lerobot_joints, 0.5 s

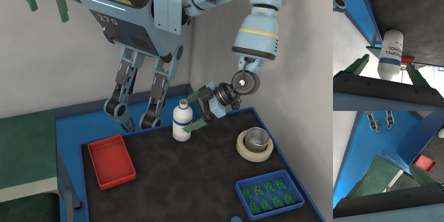R joints 158 6 -91 74 -51 103 -108, 432 13 1227, 0 0 -100, 0 100 0, 110. L joints 26 130 -46 114 22 48 50, 374 444 965, 42 -66 -62, 85 52 1, 104. Torso joints 397. Camera 979 712 1699, -59 -33 -74, -49 87 0
{"right_j1.pos": 158.4, "right_j2.pos": 6.4, "right_j3.pos": -91.2, "right_j4.pos": 74.2, "right_j5.pos": -51.2, "right_j6.pos": 103.4, "right_j7.pos": -107.9, "right_grip.pos": 100, "left_j1.pos": 26.4, "left_j2.pos": 129.9, "left_j3.pos": -46.4, "left_j4.pos": 114.0, "left_j5.pos": 22.0, "left_j6.pos": 48.0, "left_j7.pos": 50.0, "left_grip.pos": 94, "t1.pos": 396.8}

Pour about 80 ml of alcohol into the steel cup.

{"right_j1.pos": 158.4, "right_j2.pos": 6.4, "right_j3.pos": -91.2, "right_j4.pos": 74.1, "right_j5.pos": -51.2, "right_j6.pos": 103.4, "right_j7.pos": -107.9, "right_grip.pos": 100, "left_j1.pos": 24.0, "left_j2.pos": 127.6, "left_j3.pos": -42.9, "left_j4.pos": 115.2, "left_j5.pos": 22.1, "left_j6.pos": 43.8, "left_j7.pos": 50.2, "left_grip.pos": 42, "t1.pos": 396.8}
